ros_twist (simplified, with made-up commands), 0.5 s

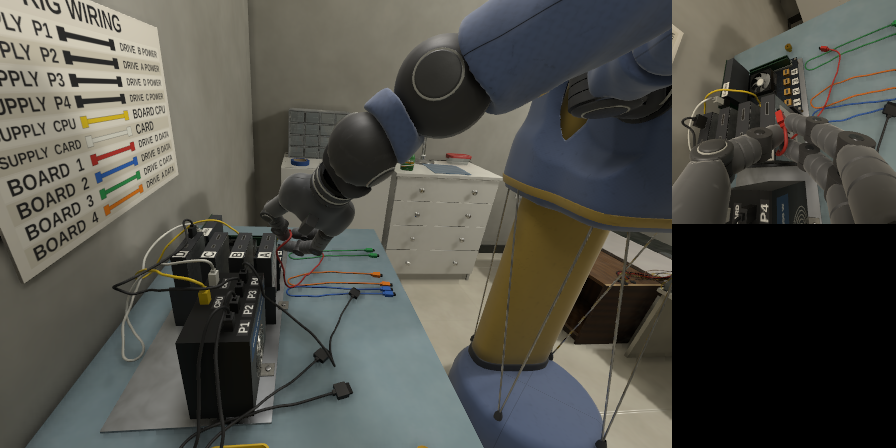R 302 -935 987, -62 -34 -71, 6 88 -47, 0, tips 0 -10 176, 15 10 178, -15 6 177. Base. Camera 787 -901 1231, -91 9 -41, 7 100 7

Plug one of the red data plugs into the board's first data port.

twist: {linear: {x: -0.130, y: 0.018, z: 0.002}, angular: {x: -0.23, y: -0.65, z: -0.08}}
gripper: {position: 0.000}
thumb: {thumb_x: 0.000, thumb_y: 0.000, thumb_z: 0.000}
index: {index_x: 0.000, index_y: 0.000, index_z: 0.000}
middle: {middle_x: 0.000, middle_y: 0.000, middle_z: 0.000}
cmd_vel: {linear: {x: 0.000, y: 0.000}, angular: {z: 0.000}}
